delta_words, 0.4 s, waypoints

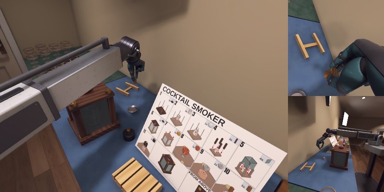R -62 416 786, 1 100 0, 16 0 99, 14, tips 15 33 122, 23 61 123, 6 62 123, -8 28 66, -17 30 58. Base. Camera 1457, -1 56 83, 100 2 0

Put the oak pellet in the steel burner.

R left 67 up 47 near 51 cw 3 close 14t501510497i499496499m500493497r500500497l500501500
